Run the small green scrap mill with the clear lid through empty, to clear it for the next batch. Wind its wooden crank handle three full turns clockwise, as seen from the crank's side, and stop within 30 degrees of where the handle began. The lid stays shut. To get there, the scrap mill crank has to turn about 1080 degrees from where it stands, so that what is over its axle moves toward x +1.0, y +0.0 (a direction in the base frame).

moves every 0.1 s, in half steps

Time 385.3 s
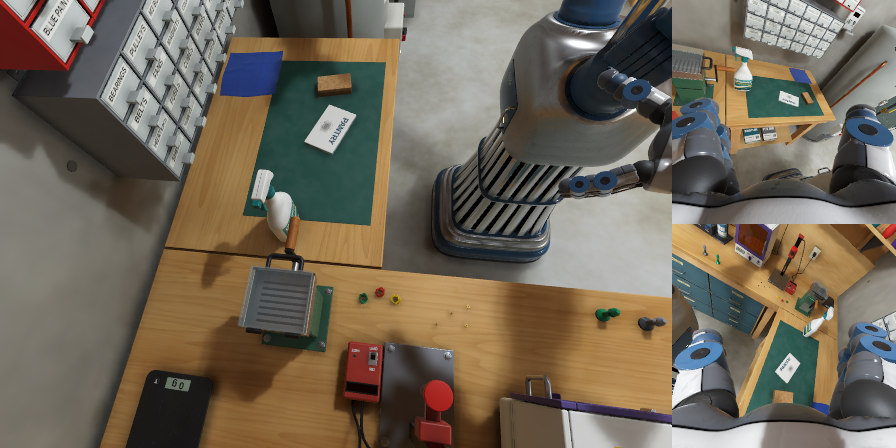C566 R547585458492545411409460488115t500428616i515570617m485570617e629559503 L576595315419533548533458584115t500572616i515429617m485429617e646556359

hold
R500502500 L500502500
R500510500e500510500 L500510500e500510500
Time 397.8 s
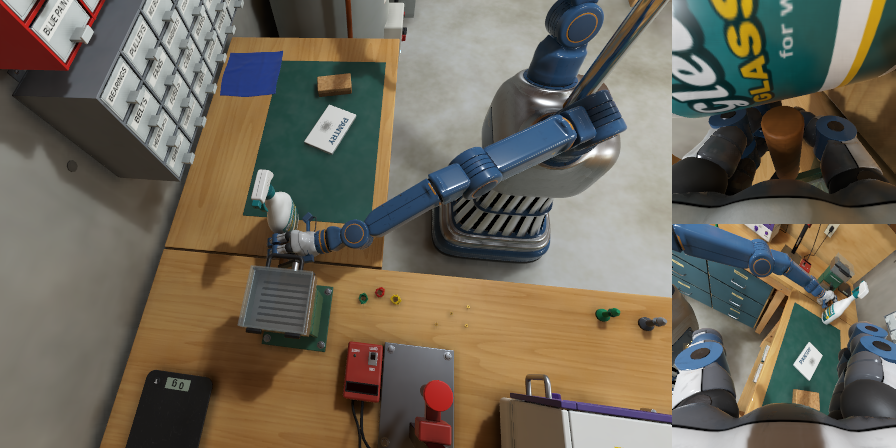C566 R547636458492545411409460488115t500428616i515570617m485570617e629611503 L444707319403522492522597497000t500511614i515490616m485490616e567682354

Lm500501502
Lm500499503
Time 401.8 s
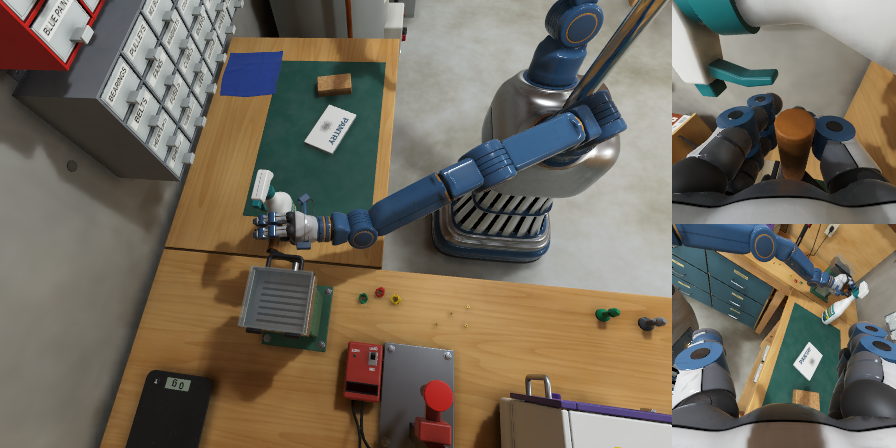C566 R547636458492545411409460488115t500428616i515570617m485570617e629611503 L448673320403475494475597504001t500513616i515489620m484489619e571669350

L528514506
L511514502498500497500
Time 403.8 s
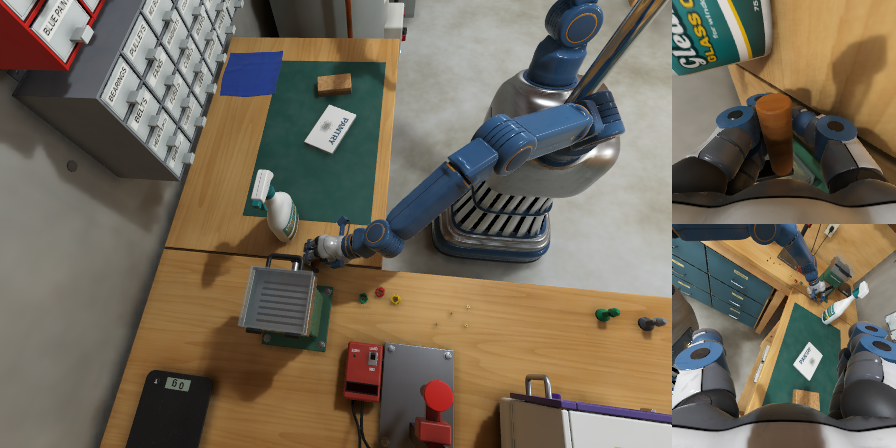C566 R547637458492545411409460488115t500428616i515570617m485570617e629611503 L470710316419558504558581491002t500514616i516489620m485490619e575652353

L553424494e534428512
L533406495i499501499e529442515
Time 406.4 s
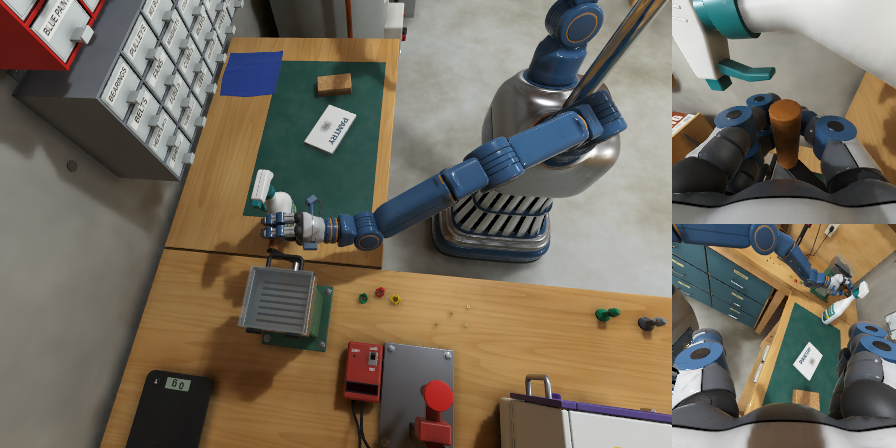C566 R547637458492545411409460488115t500428616i515570617m485570617e629611503 L451675320404474496474596504003t500515617i516489619m485489619e572665349

L489516502500496488500
L471526502501492483500t500497498
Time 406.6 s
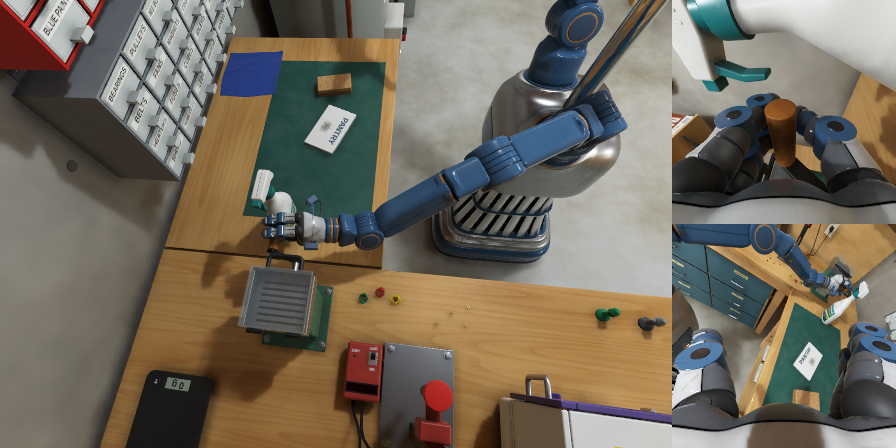C566 R547636458492545411409460488115t500428616i515570617m485570617e629611503 L450676320403477495477597503003t500514617i516489619m485487620e572665349

L462540503499492477500t500499499
L462550503497492473500m499503499
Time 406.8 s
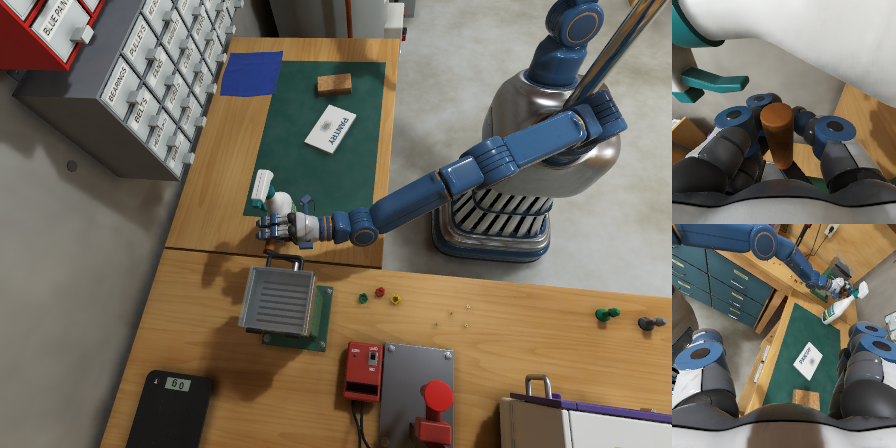C566 R547636458492545411409460488115t500428616i515570617m485570617e629611503 L446679321401485492485599502003t500513616i516489619m485487620e570670352

L469554501497494473500i499500500
L479558501497496473500m499504499
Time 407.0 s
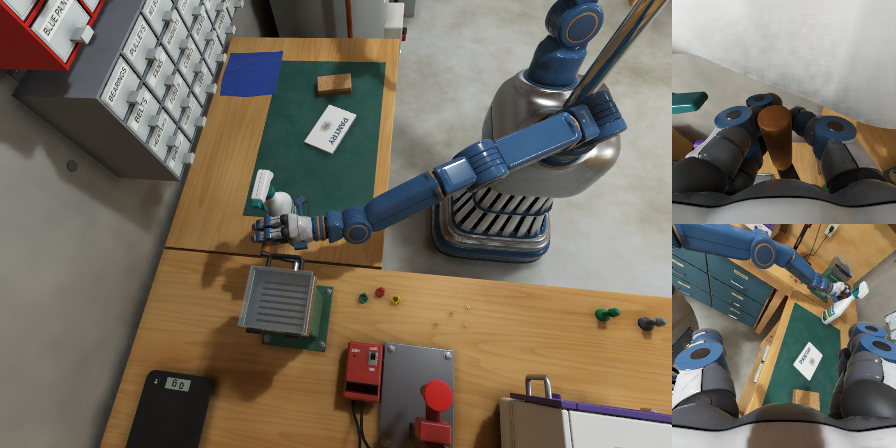C566 R547636458492545411409460488115t500428616i515570617m485570617e629611503 L442685321401495490495600500003t500513616i516489619m485486620e567676354

L493564500497500473500m499505498
L505568497496504476500m499506498
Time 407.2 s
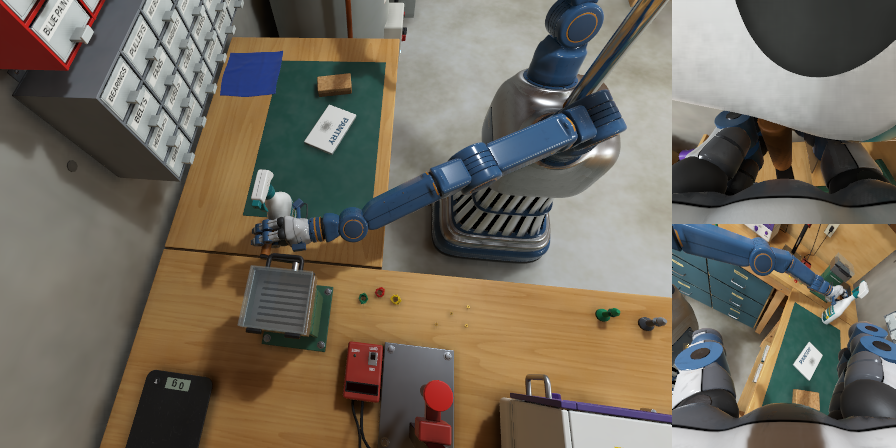C566 R547636458492545411409460488115t500428616i515570617m485570617e629611503 L441692322401505490505600499003t500513616i515489619m485486621e566680355

L516572492497506473500
L525576486497508466500m499506498
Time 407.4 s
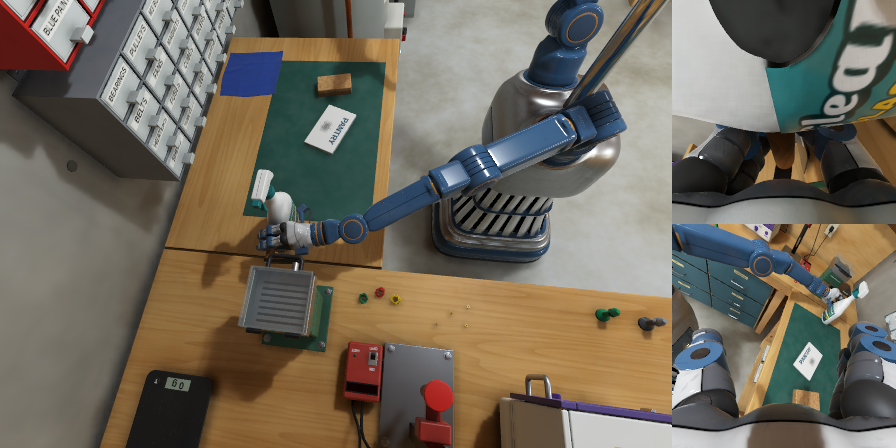C566 R547636458492545411409460488115t500428616i515570617m485570617e629611503 L442700321401514492514599498002t500513616i515489619m485488620e567681355

L539566487498510463500
L553554490498510463500m499504498
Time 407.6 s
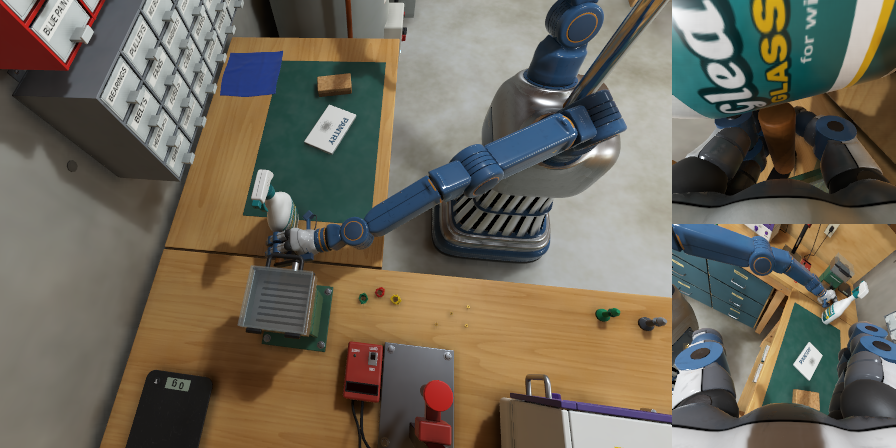C566 R547636458492545411409460488115t500428616i515570617m485570617e629611503 L446707320404528495528596496001t500513616i515489619m485490620e567678354

L566534488498508463500
L575522487499508462500e514420510
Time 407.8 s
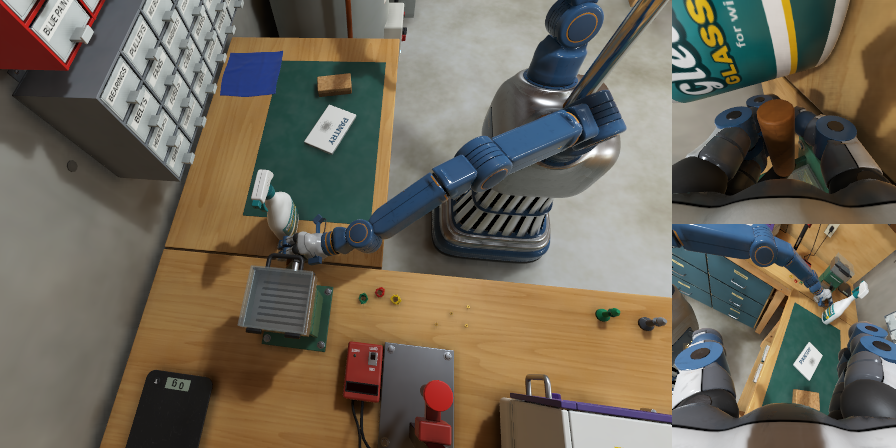C566 R547636458492545411409460488115t500428616i515570617m485570617e629611503 L453711318408540498540591493001t500513616i515489619m484491619e569669353

L582508487502510466500
L585498488503510472500
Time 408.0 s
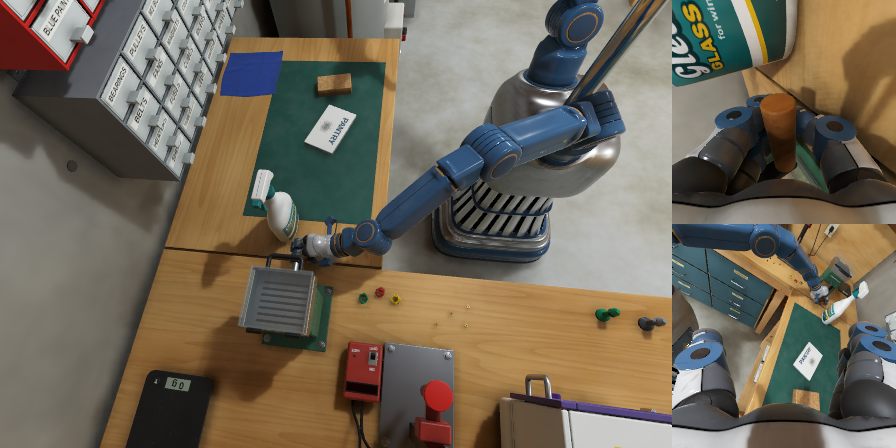C566 R547636458492545411409460488115t500428616i515570617m485570617e629611503 L461713317414552501552585492000t500513615i515489619m484490619e571661355

L579472489504508481500m500502498
L571448492502506489500
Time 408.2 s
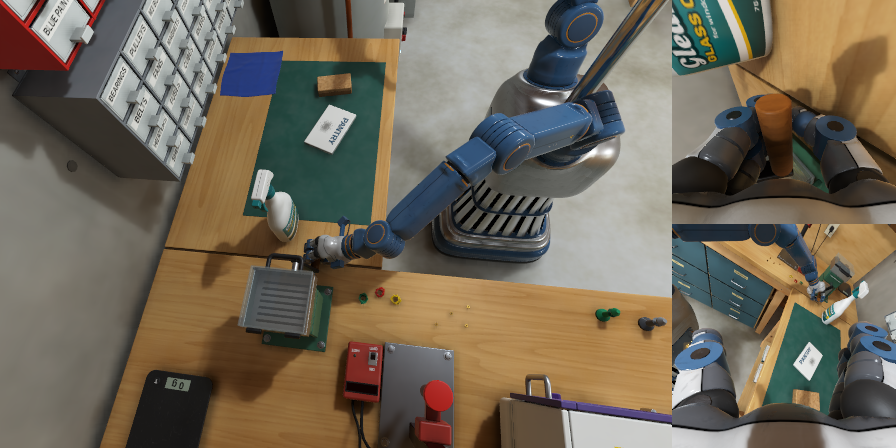C566 R547636458492545411409460488115t500428616i515570617m485570617e629611503 L470710316419558505558581492001t500513616i515489619m485489620e574652354

L554424496501504494500i501500500
L533408495500500500500
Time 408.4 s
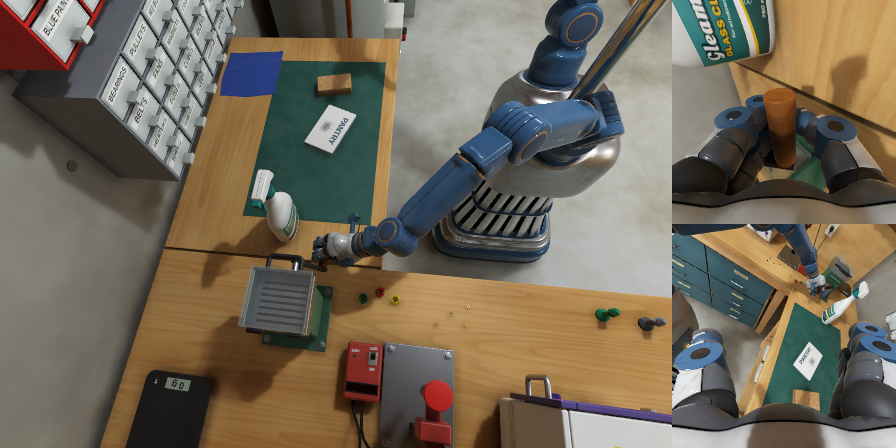C566 R547636458492545411409460488115t500428616i515570617m485570617e629611503 L476703315421560506560580491004t500515616i515488620m484489619e578644355

L497396499499498510500
L461392506500494522500t500495498i500501500m500501500e504484514
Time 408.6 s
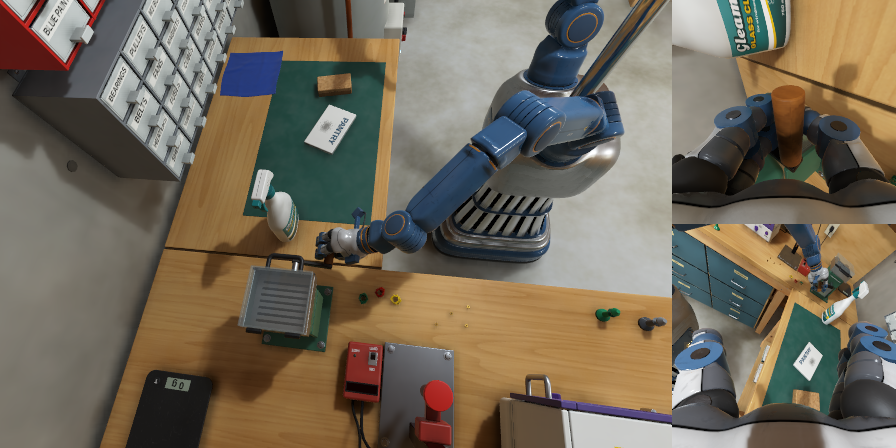C566 R547636458492545411409460488115t500428616i515570617m485570617e629611503 L477693315419558505558581492005t500518618i515489619m484491618e581640356

L437408510498492530500t500494498m500499501
L426426510497490533500t500494498m500498502
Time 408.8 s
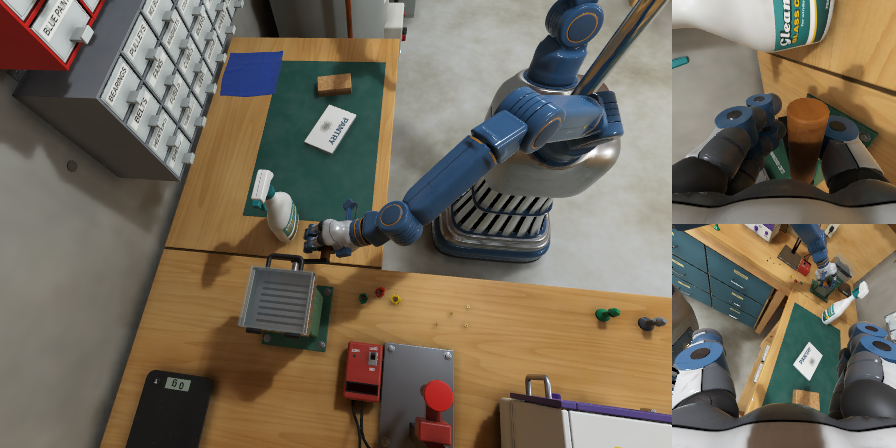C566 R547636458492545411409460488115t500428616i515570617m485570617e629611503 L471683316413549502549587493003t500515617i515489620m484491618e581640357

L423442509497488533500t500495498
L426458507499488532500
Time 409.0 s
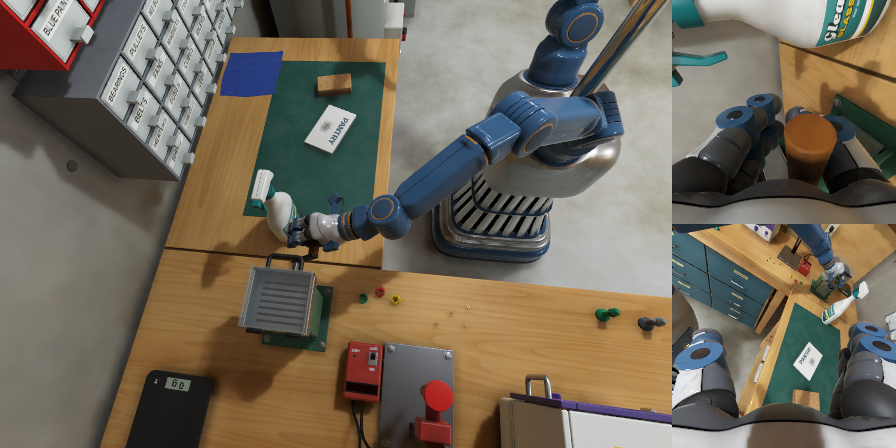C566 R547636458492545411409460488115t500428616i515570617m485570617e629611503 L462677316408539498539592494001t500512616i515489620m484489620e578643357

L441472508500492526500
L456480505503496519500
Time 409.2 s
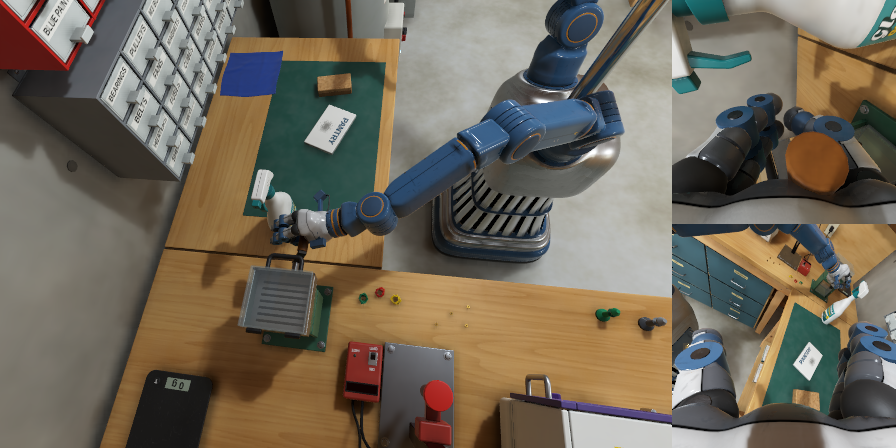C566 R547636458492545411409460488115t500428616i515570617m485570617e629611503 L456674317404529495529596495000t500511615i515489620m484489620e575649356

L467490505501498513500
L474496505501500509500t500501500
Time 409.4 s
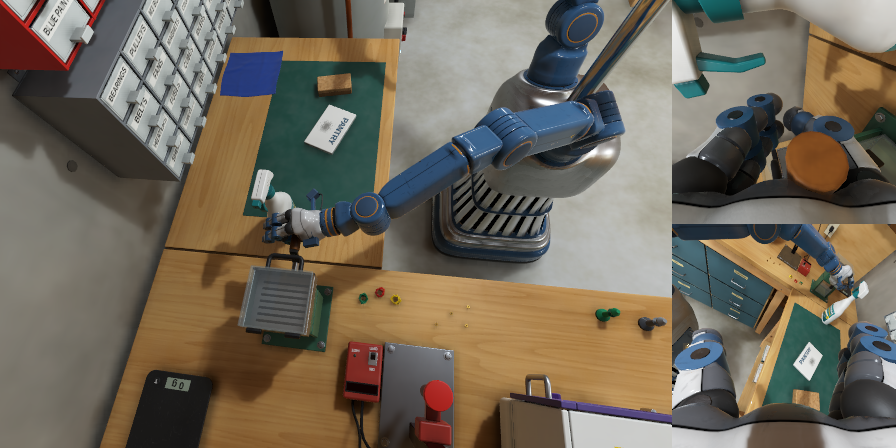C566 R547636458492545411409460488115t500428616i515570617m485570617e629611503 L452673318403524495524597497000t500511615i515489620m484489620e573653356

L487500501500500504500
hold
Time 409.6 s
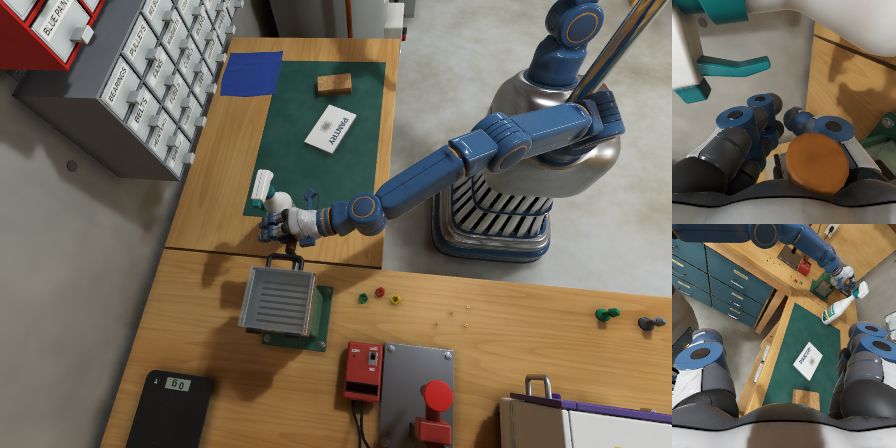C566 R547636458492545411409460488115t500428616i515570617m485570617e629611503 L451672318403522495523597497000t500511615i515489620m484489620e572656356

Lt500501501
Lt500501501
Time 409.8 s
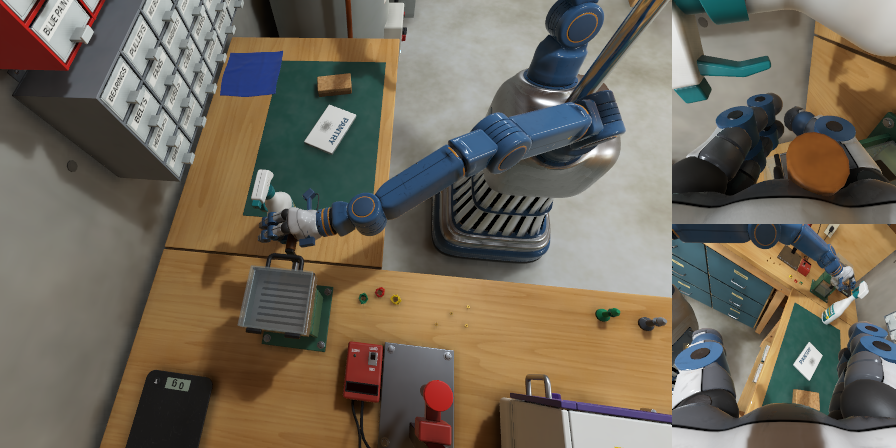C566 R547636458492545411409460488115t500428616i515570617m485570617e629611503 L451672318403522495522597497000t500512615i515489620m484489620e572656356

Lt500504501i500497498m500497498
L500504500t500511500i500490498m500492497
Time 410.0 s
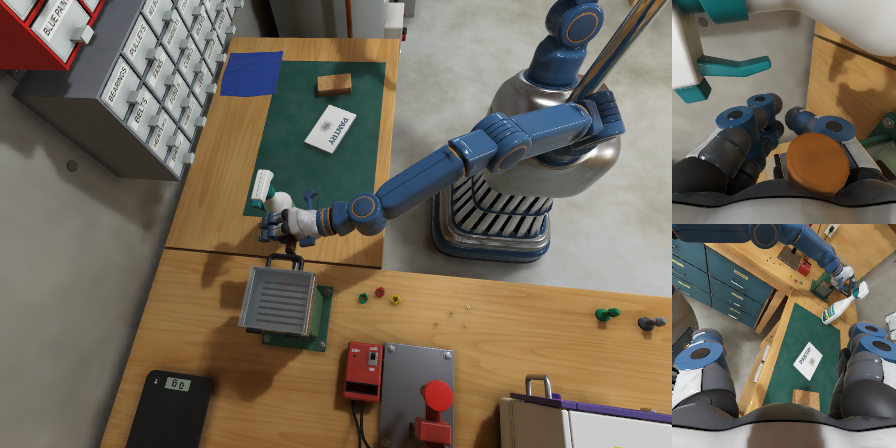C566 R547636458492545411409460488115t500428616i515570617m485570617e629611503 L451672318403522495522597497001t500513616i515489619m484489620e572656356

L503504501t500516499i500486499m500485498
L507506500t500522498i500481500m500482500
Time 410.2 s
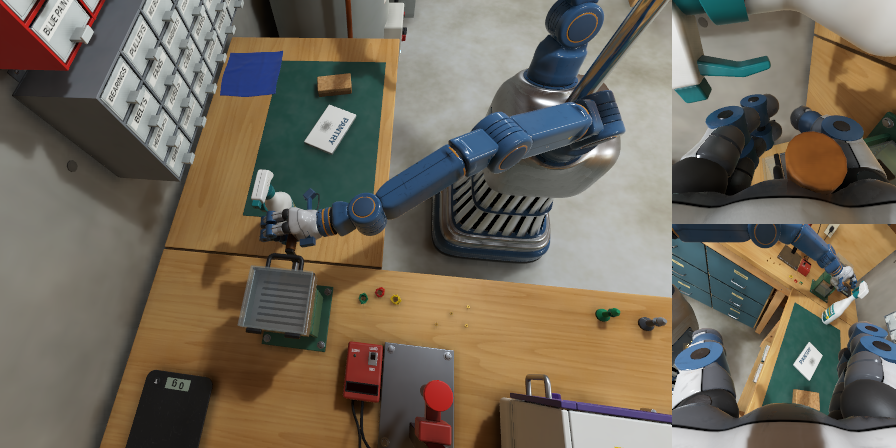C566 R547636458492545411409460488115t500428616i515570617m485570617e629611503 L451672318403522495522597497014t500520616i515484617m484485617e573655356

L512506500t500518499i500484500m500484500
L513504499t500509500i500488500m500488500
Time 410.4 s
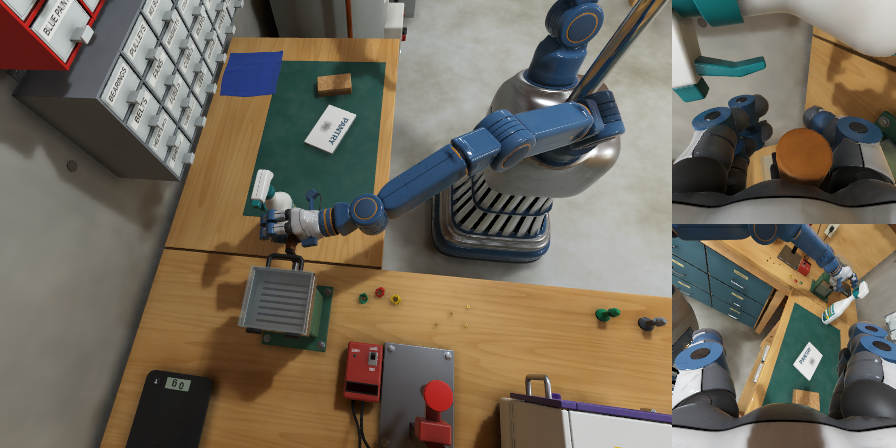C566 R547636458492545411409460488115t500428616i515570617m485570617e629611503 L452673318403522495523597497035t500532615i515474618m484475618e574653355

L516502499
L522504500t500499501
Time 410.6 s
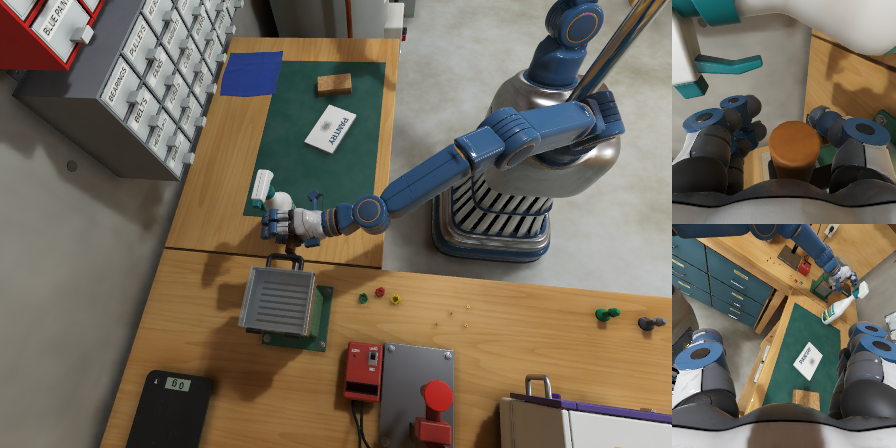C566 R547636458492545411409460488115t500428616i515570617m485570617e629611503 L454674318403522495522597497044t500535615i515469618m484470617e575650355

L526502500
L533498500500502496500
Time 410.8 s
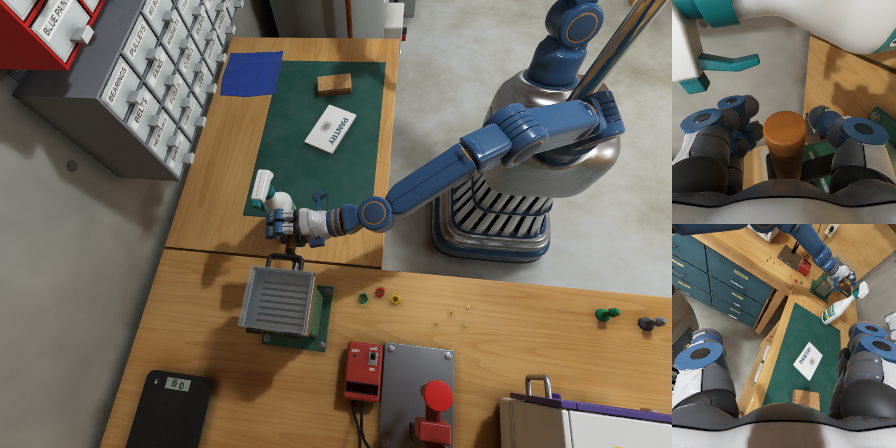C566 R547636458492545411409460488115t500428616i515570617m485570617e629611503 L456674318403522495522597497045t500535616i515468618m484468617e577647354

L544492502499502491500t500502500i500497500m500496500
L564480504500504486500t500508500i500491500m500491500
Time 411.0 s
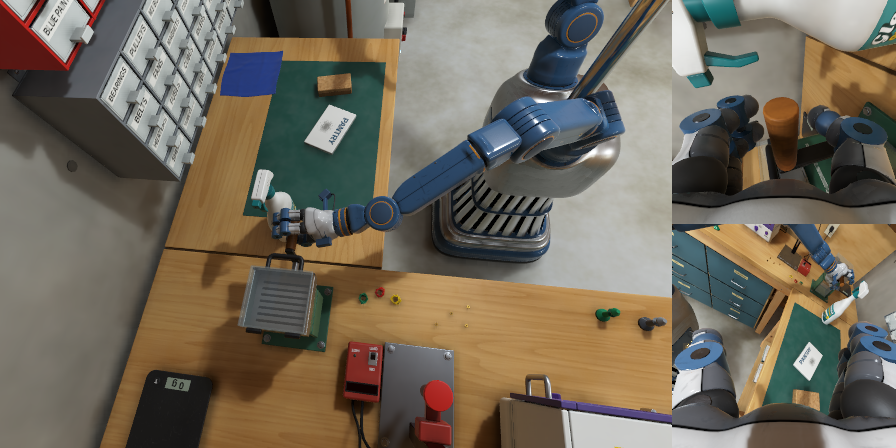C566 R547636458492545411409460488115t500428616i515570617m485570617e629611503 L461673318403525495525597496045t500535616i515467618m484467617e581642354

L580472506500506481500t500514500i500486500m500486500e553424516
L586468504499506479500t500517500i500482500m500482500
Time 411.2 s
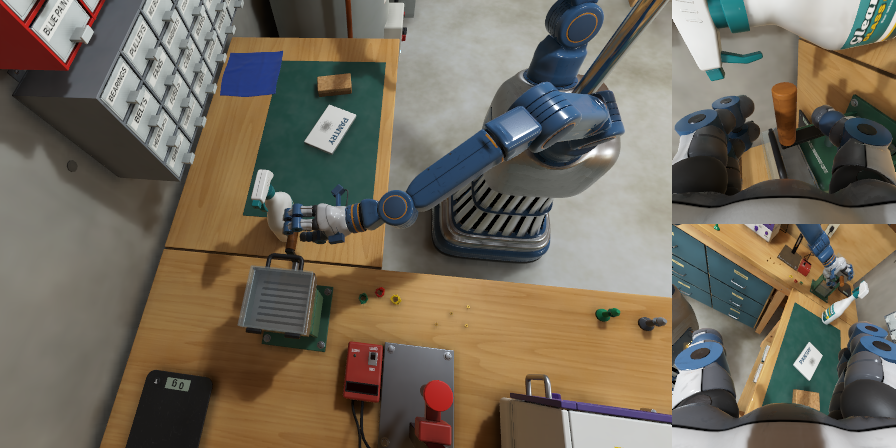C566 R547636458492545411409460488115t500428616i515570617m485570617e629611503 L469670318405531497531595495057t500541616i515461618m484461618e587633355

L586468504500506478500t500519500i500481500m500481500
L585466502500506478500t500518500i500480499m500482500
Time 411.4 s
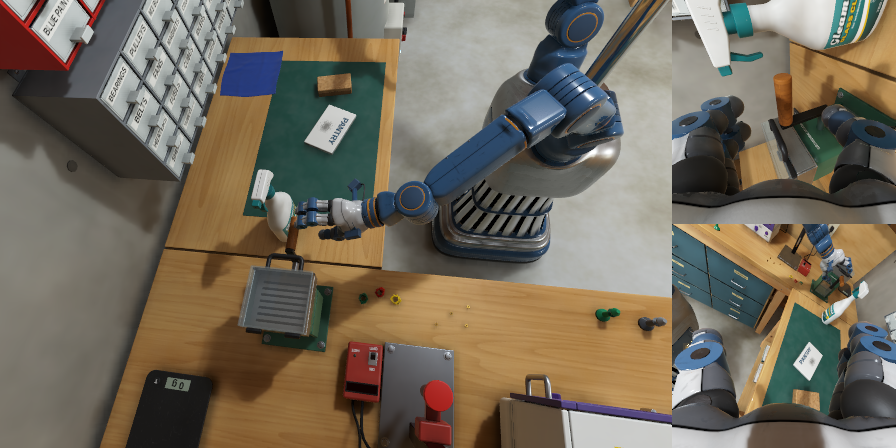C566 R547636458492545411409460488115t500428616i515570617m485570617e629610503 L478667319408538499538592494078t500551616i515450618m484450618e593626357

L583462503500506478500t500519499i500480499m500480499
L572464504500504481500t500513500i500485499m500484499
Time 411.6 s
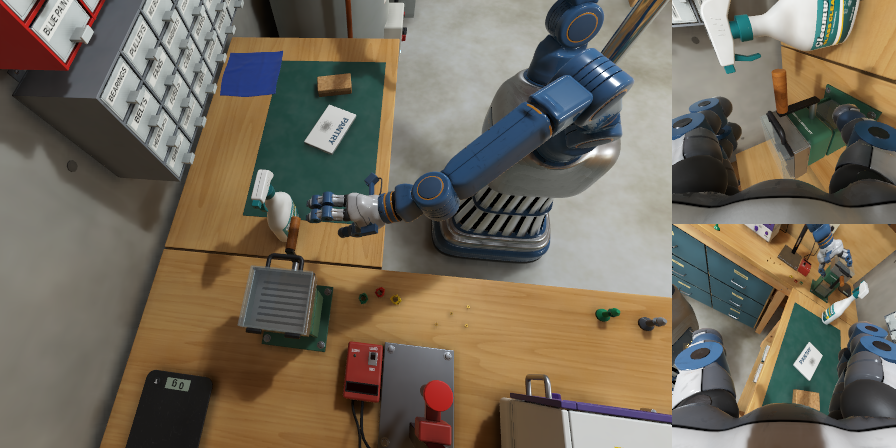C566 R547636458492545411409460488115t500428616i515570617m485570617e629610503 L488663319411545501545589493100t500562616i515439618m484440618e600620358

L558470501499504484500
L540476500501504487500t500503500
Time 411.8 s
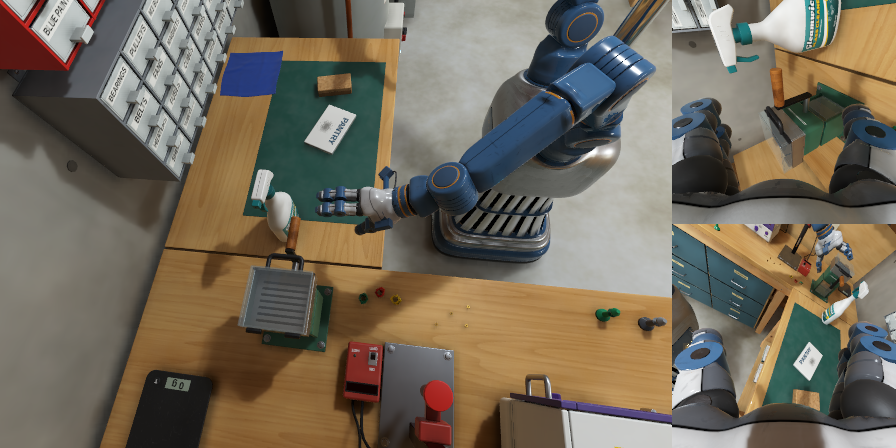C566 R547636458492545411409460488115t500428616i515570617m485570617e629610503 L494659320413550502550586492115t500569616i515431617m484430617e605617359

L529482500501502490500t500503499i500499500
L516490502
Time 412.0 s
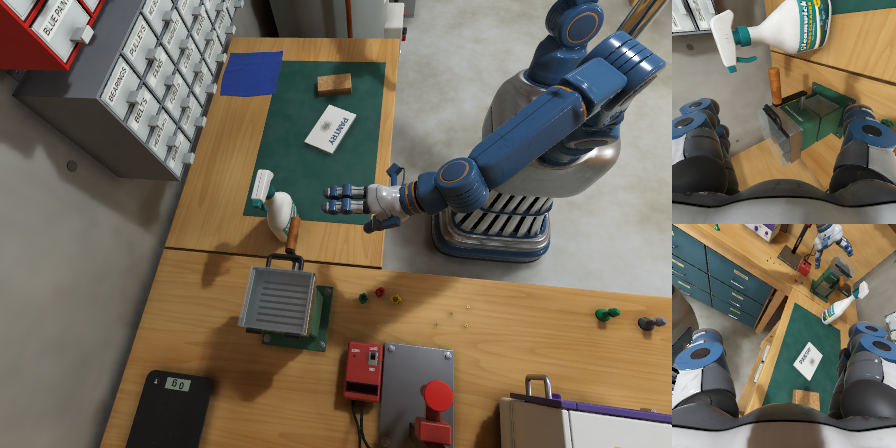C566 R547636458492545411409460488115t500428616i515570617m485570617e629610503 L497657320415553503553585492115t500570616i515430617m484429617e607615360

hold
hold
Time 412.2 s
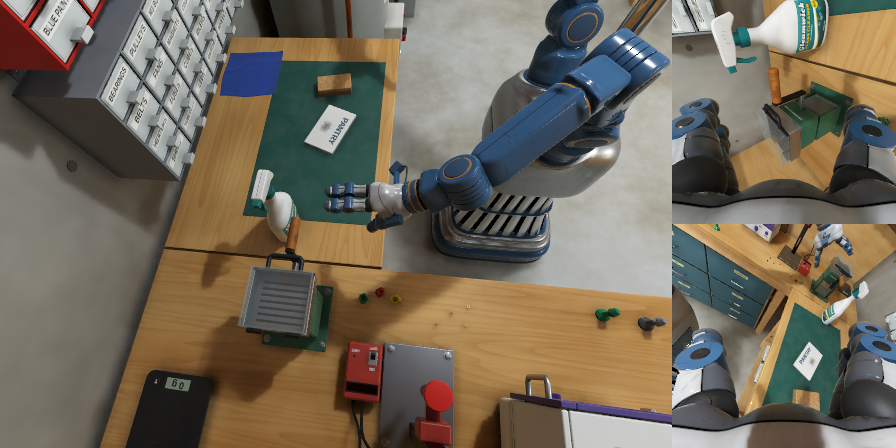C566 R547636458492545411409460488115t500428616i515570617m485570617e629610503 L498657320416554503553584492115t500572616i515429617m484429617e608615360

hold
L502500499
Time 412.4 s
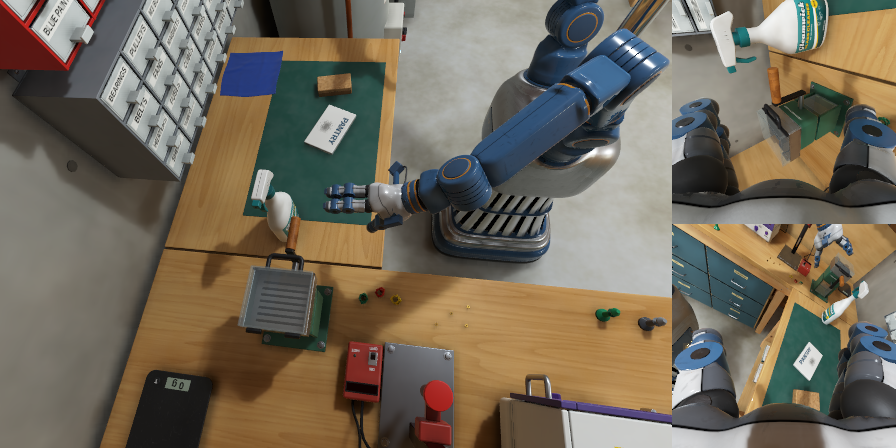C566 R547636458492545411409460488115t500428616i515570617m485570617e629610503 L498657320416554503553584492115t500572615i515429617m484429617e608615360

hold
hold
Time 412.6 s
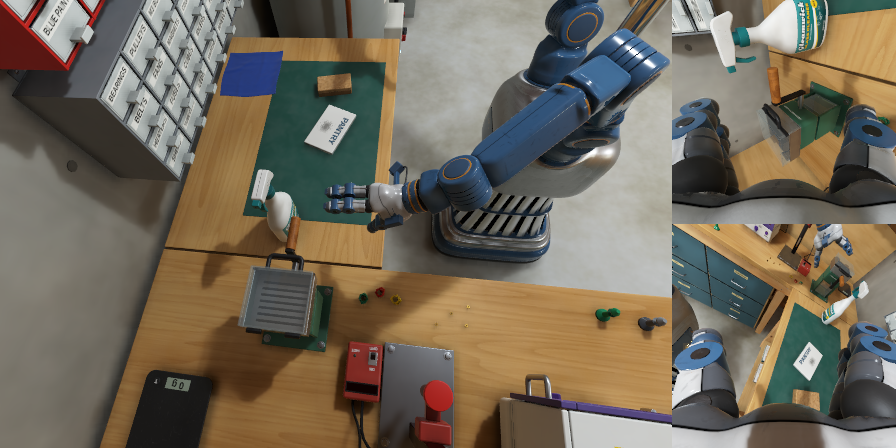C566 R547636458492545411409460488115t500428616i515570617m485570617e629610503 L498657320416554503553584492115t500572615i515429617m484429617e608615360

hold
hold
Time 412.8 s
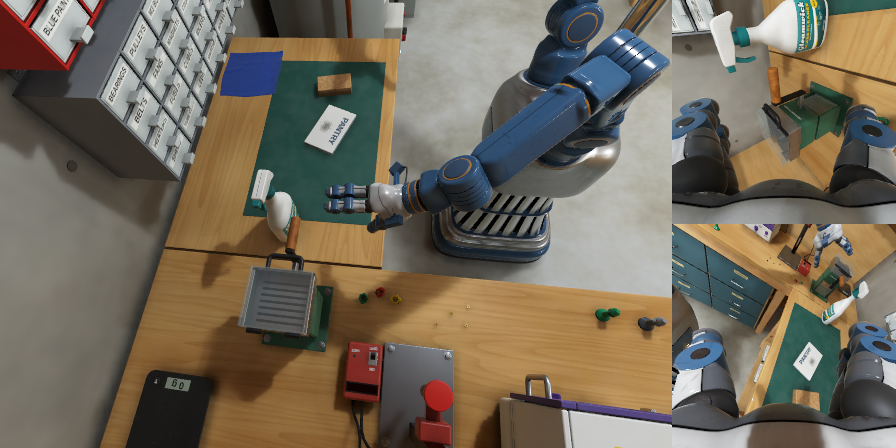C566 R547636458492545411409460488115t500428616i515570617m485570617e629610503 L498657320416554503553584492115t500572615i515429617m484429617e608615360

hold
hold
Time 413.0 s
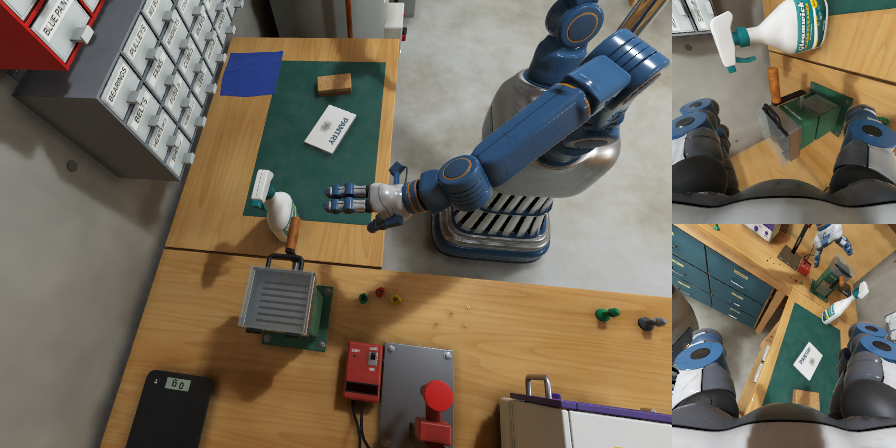C566 R547636458492545411409460488115t500428616i515570617m485570617e629610503 L498657320416554503553584492115t500572615i515429617m484429617e608615360

hold
hold
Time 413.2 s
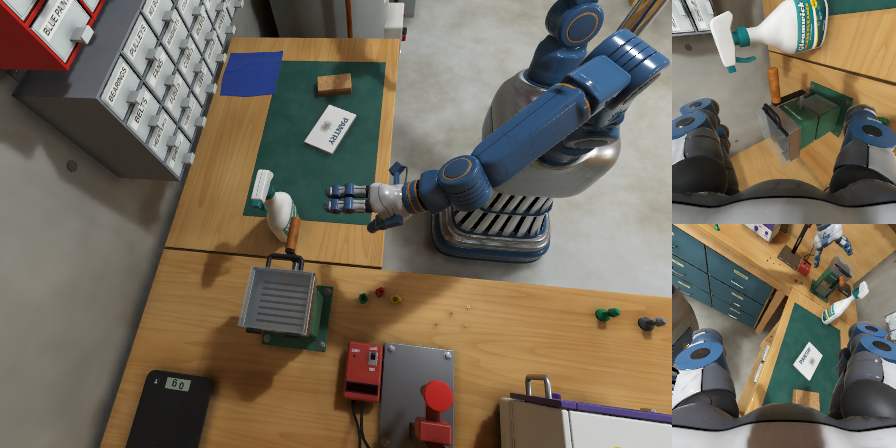C566 R547636458492545411409460488115t500428616i515570617m485570617e629610503 L498657320416554503553584492115t500572615i515429617m484429617e608615360

hold
hold
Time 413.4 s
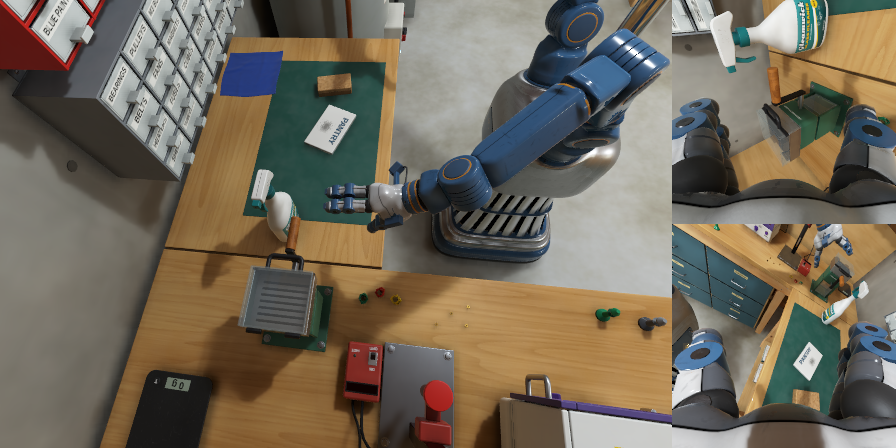C566 R547636458492545411409460488115t500428616i515570617m485570617e629610503 L498657320416554503553584492115t500572615i515429617m484429617e608615360

hold
hold
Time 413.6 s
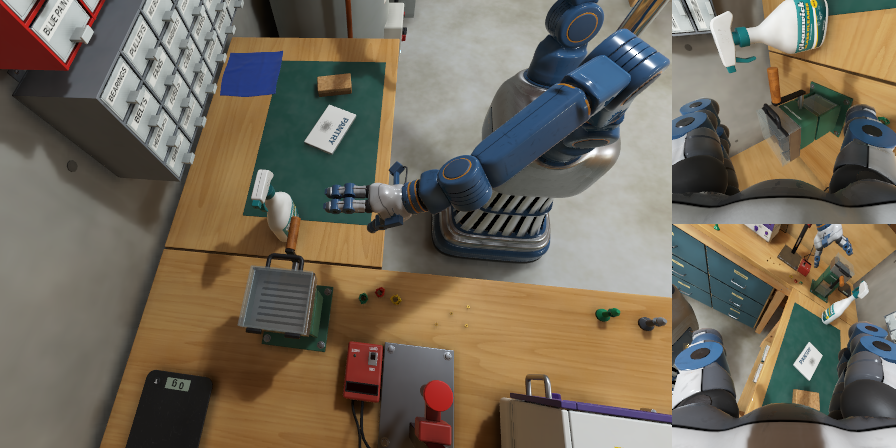C566 R547636458492545411409460488115t500428616i515570617m485570617e629610503 L498657320416554503553584492115t500572615i515429617m484429617e608615360

done
